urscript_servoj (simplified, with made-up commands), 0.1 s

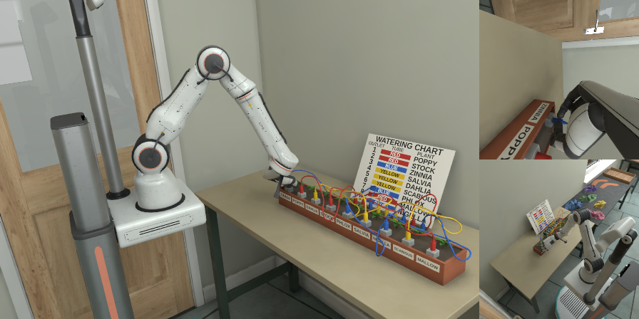R joints 18 35 121 -78 -69 -16, 603 56 900, 72 26 -65, -34 94 0, 0, tips 25 51 155, 26 82 157, 9 64 89, -15 61 80, -31 59 73. Torso joints 589. Base. Camera -164 -1283 1558, 36 87 -33, 90 -41 -10
servoj([0.3067, 0.6130, 2.1106, -1.3609, -1.2081, -0.2778])
rq_move(254)
set_thumb([0.025, 0.051, 0.155])
set_index([0.026, 0.082, 0.157])
set_middle([0.009, 0.064, 0.089])
set_ring([-0.015, 0.061, 0.080])
set_little([-0.031, 0.059, 0.073])
set_torso([0.589])
set_base([0.000, 0.000, 0.0000])

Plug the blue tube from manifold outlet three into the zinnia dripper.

servoj([0.3067, 0.6140, 2.1099, -1.3601, -1.2084, -0.2786])
rq_move(246)
set_thumb([0.025, 0.047, 0.155])
set_index([0.025, 0.086, 0.157])
set_middle([0.009, 0.063, 0.092])
set_ring([-0.015, 0.060, 0.081])
set_base([0.000, 0.000, 0.0002])
